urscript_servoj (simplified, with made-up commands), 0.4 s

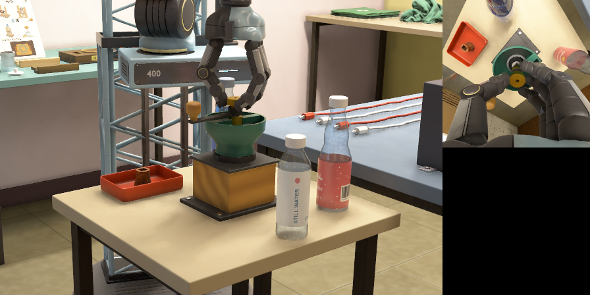R joints 36 33 47 104 151 -55 142, 699 -2 1032, 1 0 -100, 48 88 1, 27, tips 0 -24 175, 30 16 176, 0 26 179, -30 16 176. Torso joints 495. Camera 2004 -420 1318, -92 28 -27, 28 96 1
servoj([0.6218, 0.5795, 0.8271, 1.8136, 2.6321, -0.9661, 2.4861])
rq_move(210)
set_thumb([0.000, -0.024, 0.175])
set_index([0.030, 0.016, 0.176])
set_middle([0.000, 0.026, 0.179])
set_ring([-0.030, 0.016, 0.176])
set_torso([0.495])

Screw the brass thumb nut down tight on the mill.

servoj([0.6367, 0.5948, 0.8576, 1.8161, 2.6064, -0.9712, 2.3747])
rq_move(214)
set_thumb([0.000, -0.025, 0.175])
set_middle([0.000, 0.027, 0.179])
